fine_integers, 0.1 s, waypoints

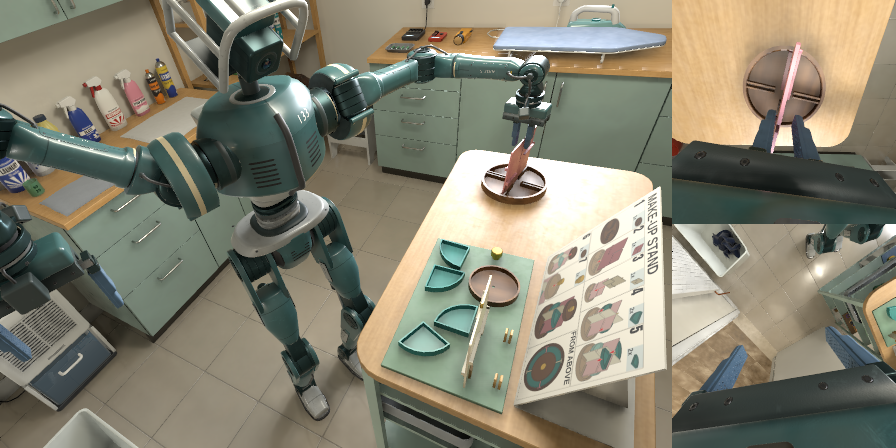R 321 -467 1273, 0 0 -100, 0 100 0, 110. L 301 649 1021, 0 0 -100, -98 -19 0, 24. Base. Camera 822 -325 1667, -65 39 -65, 61 78 -14
32108,-46667,127333,0,-31416,3,11000,30128,64907,102067,-24218,19935,30,2375,0,0,0

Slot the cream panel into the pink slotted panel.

32109,-46674,127280,0,-31416,1,11000,30128,64907,106067,-24357,19860,10,2375,-11,20,4
